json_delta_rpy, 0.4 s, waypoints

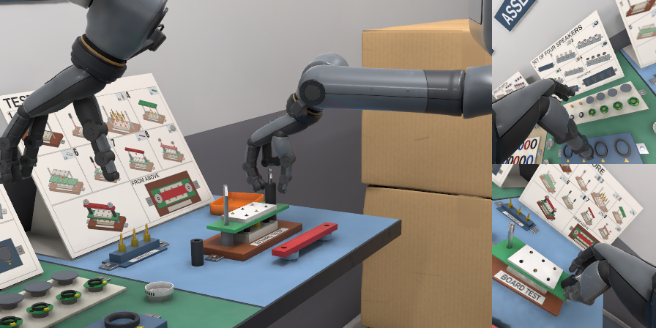R 443 -521 88, 0 0 -100, 94 -34 0, 30, tips 16 23 124, 26 70 125, 6 70 125, -13 40 67. L 605 -30 217, 0 0 -100, -100 1 0, 96, tips 17 13 122, 29 -106 123, 6 -107 125, -18 -107 121. Camera 181 862 419, 21 -96 -20, -98 -21 -3

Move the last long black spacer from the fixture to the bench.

{"right": {"position": {"x": 0.0, "y": 0.5, "z": -16.3}, "rotation": {"roll": -0.1, "pitch": -0.1, "yaw": 0.0}, "grip": 0.13, "thumb": {"thumb_x": 0.8, "thumb_y": 10.6, "thumb_z": 0.0}, "index": {"index_x": -0.3, "index_y": -8.6, "index_z": 0.0}, "middle": {"middle_x": 0.0, "middle_y": -8.7, "middle_z": 0.0}, "ring": {"ring_x": -0.1, "ring_y": 0.0, "ring_z": 0.1}}, "left": {"position": {"x": 0.2, "y": -0.3, "z": -0.1}, "rotation": {"roll": 0.0, "pitch": 0.0, "yaw": 0.1}}}
